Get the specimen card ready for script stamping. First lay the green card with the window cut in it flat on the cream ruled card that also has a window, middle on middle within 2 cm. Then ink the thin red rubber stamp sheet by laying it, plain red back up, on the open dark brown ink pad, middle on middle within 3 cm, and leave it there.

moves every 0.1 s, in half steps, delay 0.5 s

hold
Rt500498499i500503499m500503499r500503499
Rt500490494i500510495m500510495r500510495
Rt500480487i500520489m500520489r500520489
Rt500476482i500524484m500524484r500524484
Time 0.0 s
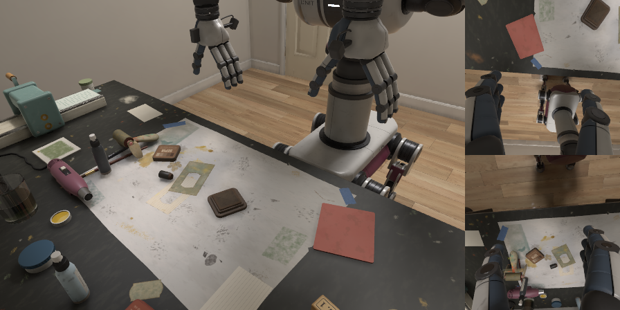C536 R482582458500600500573500431126t500425645i523574647m500574647r477574647e478487528 L550571386500600500427500569126t500576645i523426647m500426647r477426647e627492395

Rt500480484i500520486m500520486r500520486
hold
Ri500506495m500506495r500506495
hold
Rt500498498
R500510498502508502500
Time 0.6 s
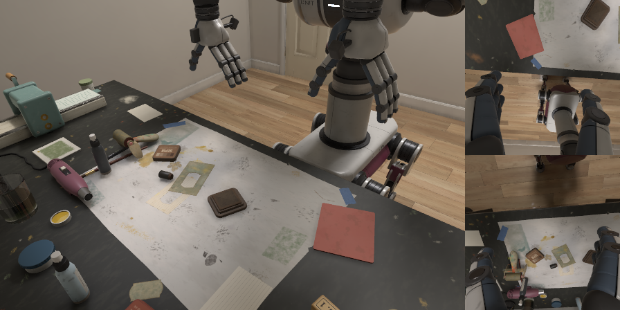C536 R482582458500600500573500431126t500407634i523594636m500594636r477594636e478487528 L550571386500600500427500569126t500576645i523426647m500426647r477426647e627492395

R496524493504522501500
R495540487509538502500
R493554485511552504500
R493560483513558504500
R493562483513560504500
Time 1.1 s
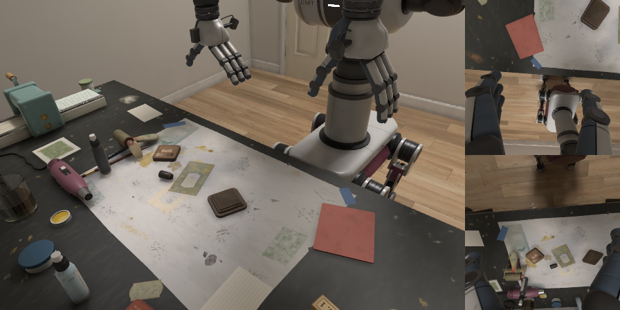C536 R482582458500600500573500431126t500398626i523602629m500602629r477602629e478487528 L550571386500600500427500569126t500576645i523426647m500426647r477426647e627492395

R493564483513560504500
R493564485513560504500e505544442
R495564487513560504500
R494566489511560504500
R496560493509550504500
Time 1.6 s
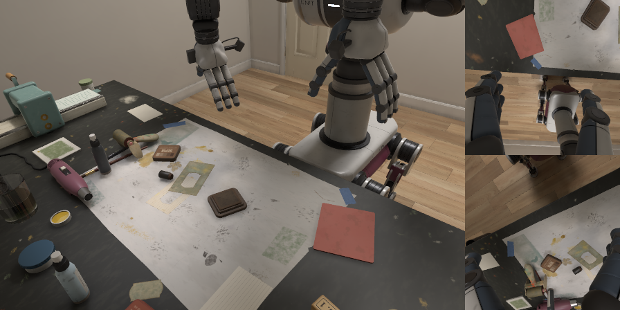C536 R480595454500599510537510407126t500398625i523602629m500602629r477602629e481490515 L550571386500600500427500569126t500576645i523426647m500426647r477426647e627492395

R499554496507534503500
R497546496504518501500
R498536498
R500522500
R500510500
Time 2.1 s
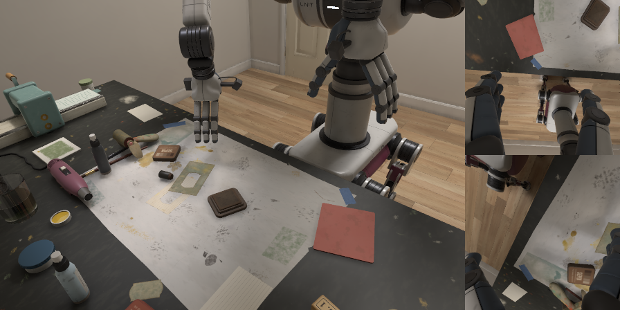C536 R479611451505598521486521403126t500398625i523602629m500602629r477602629e484501498 L550571386500600500427500569126t500576645i523426647m500426647r477426647e627493394

hold
hold
hold
R500500502
R500508502
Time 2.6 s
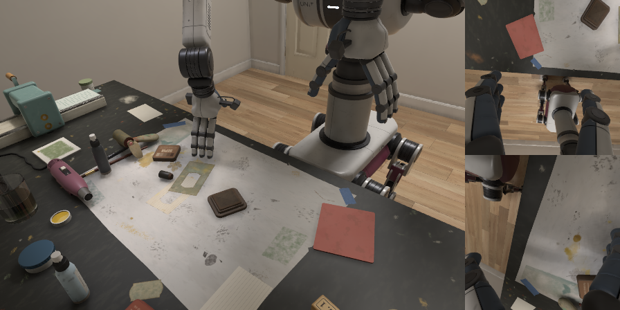C536 R479622450508597523470525408126t500398625i523602629m500602629r477602629e484510492 L550571386500600500427500569126t500576645i523426647m500426647r477426647e627493394

R500516500
R499516496
R501512494498502500500
R505508483498506500500
R509508472498512500500
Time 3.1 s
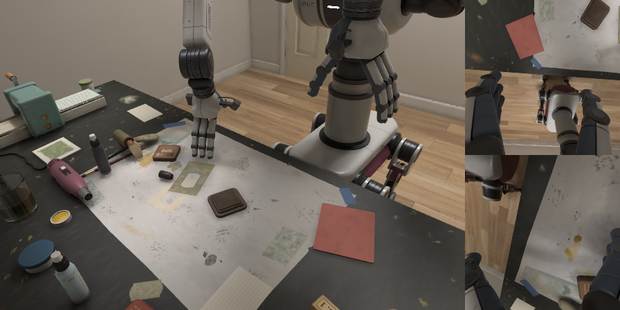C536 R479623450507597523470524408126t500398625i523602629m500602629r477602629e484510492 L550571386500600500427500569126t500576645i523426647m500426647r477426647e627493394

R514510467496516501500
R516510468496518503500
R516510466496518503500
R513510465496518501500e509518486
R511512463494516501500e508518488
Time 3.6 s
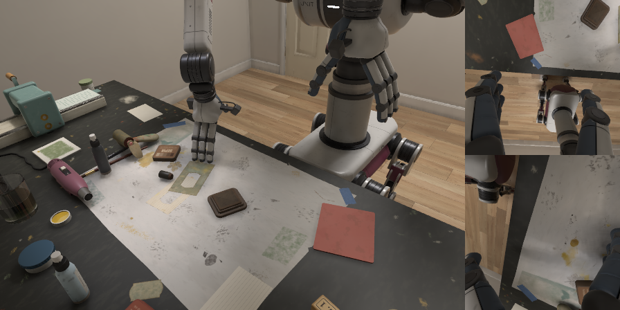C536 R479626448508597521467522408126t500398625i523602629m500602629r477602629e484512491 L550571387500600500427500569126t500576645i523426647m500426647r477426647e627493395

R507512464495514503500e509518486
R501512465495514503500
R495512464495512503500
R492510473496508503500
R492510479496504503500i500501499
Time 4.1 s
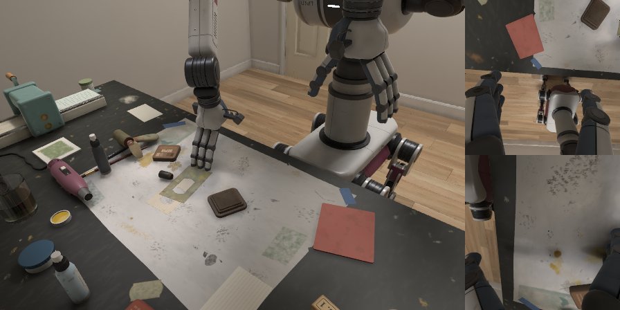C536 R483627439508599514451516414126t500398625i523602629m500602629r477602629e487514487 L550571386500600500427500569126t500576645i523426647m500426647r477426647e627492395

R493508485498502502500m500501499r500501499
R496506491
hold
R500504498
R500504498502500498500
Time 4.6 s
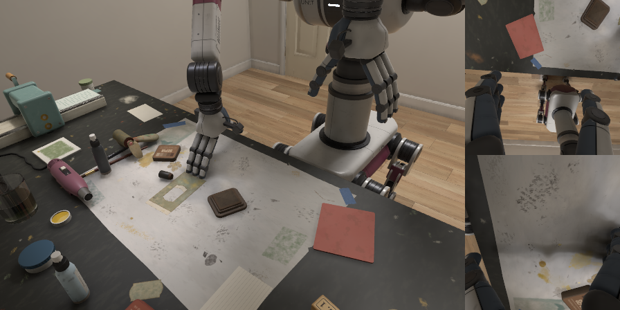C536 R482629430505600506442508419126t500398625i523602629m500602629r477602629e489517484 L550571386500600500427500569126t500576645i523426647m500426647r477426647e627492395

hold
hold
R500500500i500502499 L499502496t500499500i500501500m500501500r500501500
R498478502502500500500m500502499 L496514480498498500500t500491500i500509500m500509500r500509500
R496452503500500500500 L492530459496496501500t500488500i500512500m500512500r500512500
R494424509i500499501m500501500 L488546439495494503500t500489500i500511500m500511500r500511500
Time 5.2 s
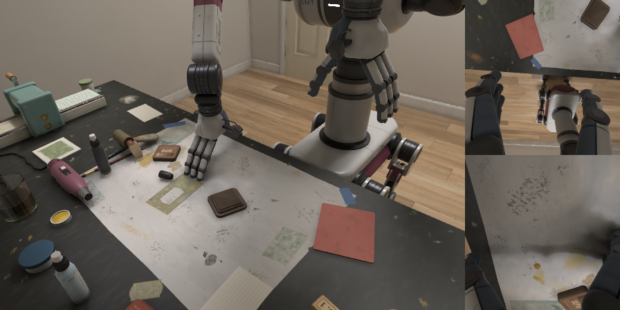C536 R481630428503600504441505419126t500398625i523602629m500602629r477602629e490518483 L550571386500600500427500569126t500576645i523426647m500426647r477426647e627492395

R489408518i500498501m500498501r500501500 L485560424493492504500t500491500i500511500m500511500r500511500e477538478
R479406529 L483566418493492504500t500493500i500511500m500511500r500511500
R471412540 L483570418493492504500t500494500i500511500m500511500r500511500
R465420550 L484570420493492504500t500494500i500511500m500511500r500511500
R460428555r500499500 L482570422491490504500t500493500i500511500m500511500r500511500
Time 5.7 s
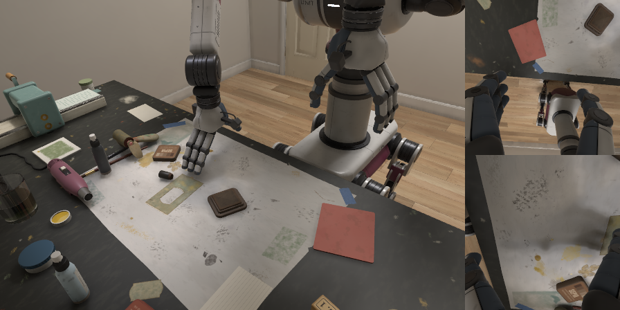C536 R481623429503600504441505419126t500398625i523604628m500604627r477602629e490514485 L549575380500600498426501567113t500567645i523436647m500436647r477436647e625494394

R462444553e481464559 L483574424491490504500t500492499i500504500m500504500r500504500e468554484
R468458545e482476551 L485578427491492504500t500491499i500504500m500504500r500504500
R477472535 L486584431493492504500t500490500i500502500m500502500r500502500
R482482524 L488584439493494504500t500499500
R490492512 L491576455495496503500t500489500i500509499m500509499r500509499
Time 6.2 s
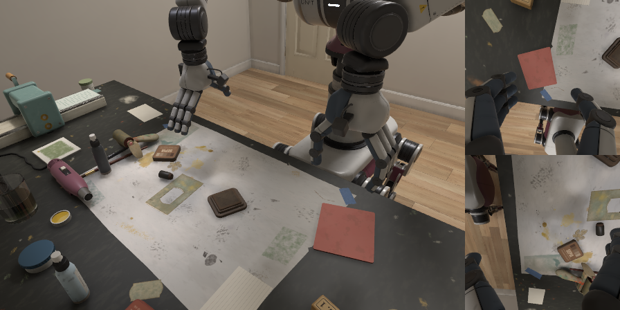C536 R475601437503600504441505419126t500398625i523602629m500601629r477603628e489496498 L545591361497600493422502562091t500558646i523450647m500450647r477450647e617505388

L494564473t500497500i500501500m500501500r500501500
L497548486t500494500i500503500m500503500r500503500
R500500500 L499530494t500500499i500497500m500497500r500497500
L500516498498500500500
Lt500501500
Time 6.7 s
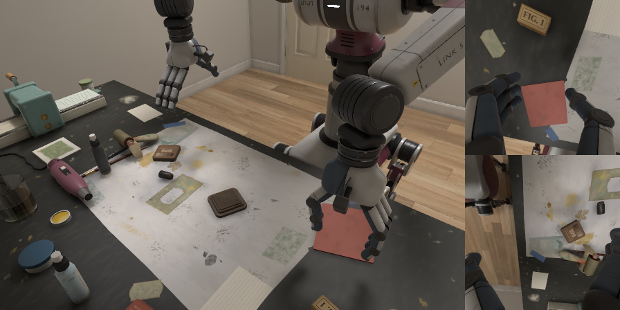C536 R467590449503600504441505419126t500398625i523602629m500601629r477602629e485489510 L541615341496599486417504555074t500548645i523457647m500457647r477457647e607521385

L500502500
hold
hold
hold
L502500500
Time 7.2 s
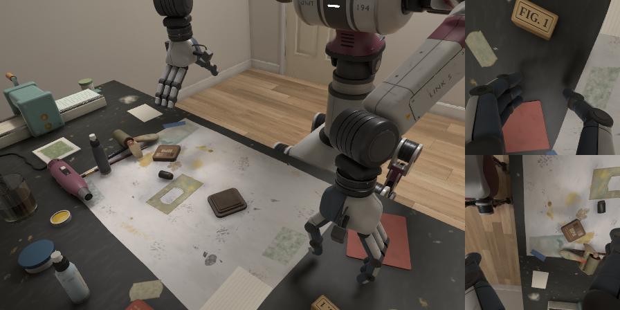C536 R467590449503600504441505419126t500398625i523602629m500601629r477602629e485489510 L540624338495599485416504555068t500544645i523458647m500458647r477458647e602529384

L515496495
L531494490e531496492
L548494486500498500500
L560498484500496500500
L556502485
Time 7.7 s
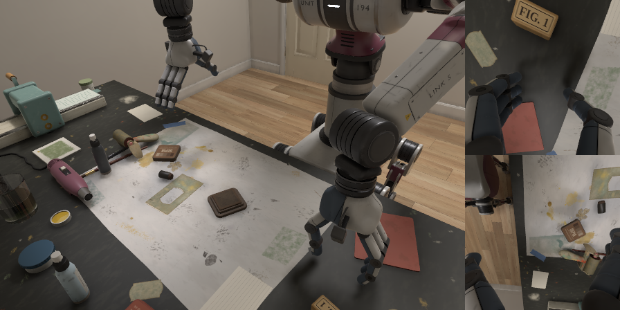C536 R467590449503600504441505419126t500398625i523602629m500601629r477602629e485489510 L540624338495599485416504555069t500545645i523458646m500458646r477458646e602529384

L544504487
L531504490
L519504494
L510504498
hold
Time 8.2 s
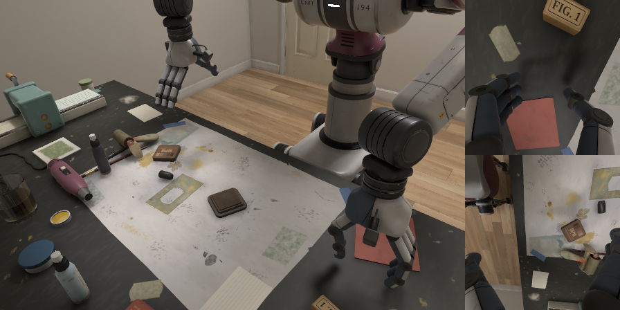C536 R467590449503600504441505419126t500398625i523602629m500601629r477602629e485489510 L552623334495599485416504553069t500545645i523458646m500458646r477458646e611527382

hold
hold
L505506493
L510512490
L509514494
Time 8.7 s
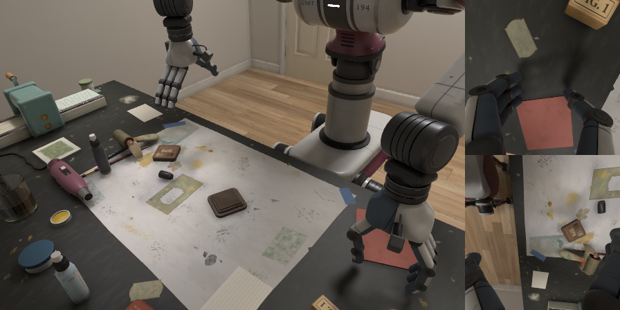C536 R467590449503600504441505419126t500398625i523602629m500601629r477602629e485489510 L558624333495599485416504553069t500545645i523458646m500458646r477458646e617526381

L505510505
L504506522500506500500
L503506536500516500500e520492498
L504506548500526500500
L505506556502530500500
L510506559502528498500
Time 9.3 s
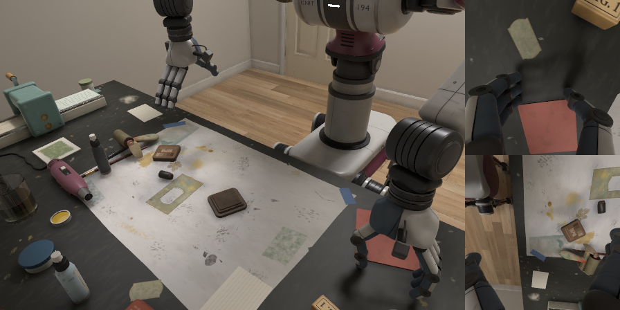C536 R467590449503600504441505419126t500398625i523602629m500601629r477602629e485489510 L559626331495599485415504553069t500545645i523458646m500458646r477458646e617528381

L518506558500522500500r500501501
L527506554500512500500
L531506551r500502501e531486502
L529506543t500500499
L526506536
